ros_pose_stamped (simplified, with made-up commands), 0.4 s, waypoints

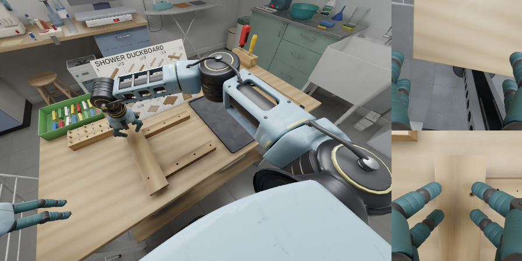R 568 -2 90, 25 0 -97, 0 -100 0, 32, tips 19 -24 131, 19 24 131, -19 24 131, -19 -24 131. L 330 272 153, 0 0 -100, 20 -98 0, 112, tips 19 66 131, 19 -66 131, -19 -66 131, -19 66 131. Base. Head -32 53. Camera 117 -38 552, 51 -33 -80, -54 -84 0
right_pose: {position: {x: 0.5676, y: -0.0020, z: 0.0898}, orientation: {x: 0.992, y: 0.003, z: 0.128, w: 0.002}}
right_gripper: {position: 0.0318}
right_thumb: {thumb_x: 0.0187, thumb_y: -0.0241, thumb_z: 0.1310}
right_index: {index_x: 0.0186, index_y: 0.0240, index_z: 0.1310}
right_middle: {middle_x: -0.0186, middle_y: 0.0241, middle_z: 0.1311}
right_ring: {ring_x: -0.0186, ring_y: -0.0237, ring_z: 0.1310}
left_pose: {position: {x: 0.3296, y: 0.2722, z: 0.1534}, orientation: {x: -0.995, y: -0.101, z: -0.001, w: 0.001}}
left_gripper: {position: 0.1117}
left_thumb: {thumb_x: 0.0186, thumb_y: 0.0661, thumb_z: 0.1310}
left_index: {index_x: 0.0186, index_y: -0.0661, index_z: 0.1310}
left_middle: {middle_x: -0.0186, middle_y: -0.0661, middle_z: 0.1310}
left_ring: {ring_x: -0.0186, ring_y: 0.0661, ring_z: 0.1310}
base: {forward: 0.0000, left: 0.0000, turn_left: 0.000}
head: {pan: -0.566, tilt: 0.918}

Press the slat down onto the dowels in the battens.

right_pose: {position: {x: 0.5896, y: -0.0001, z: 0.0736}, orientation: {x: 0.989, y: 0.003, z: 0.147, w: 0.001}}
right_gripper: {position: 0.0323}
right_thumb: {thumb_x: 0.0187, thumb_y: -0.0243, thumb_z: 0.1311}
right_index: {index_x: 0.0186, index_y: 0.0244, index_z: 0.1310}
right_middle: {middle_x: -0.0186, middle_y: 0.0245, middle_z: 0.1310}
right_ring: {ring_x: -0.0186, ring_y: -0.0241, ring_z: 0.1311}
left_pose: {position: {x: 0.3297, y: 0.2721, z: 0.1530}, orientation: {x: -0.995, y: -0.101, z: -0.001, w: 0.000}}
base: {forward: 0.0000, left: 0.0001, turn_left: 0.000}
